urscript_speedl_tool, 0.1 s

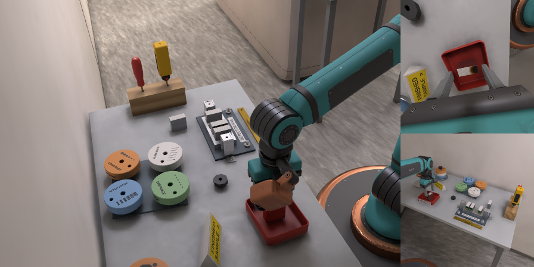R 108 758 665, 1 100 0, 97 -1 26, 66. Camera 1672, -6 63 77, 100 9 0

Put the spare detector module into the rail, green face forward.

speedl(in_tool([0.236, -0.077, -0.061, 0.00, 0.00, 0.00]), a=5)
rq_move(101)
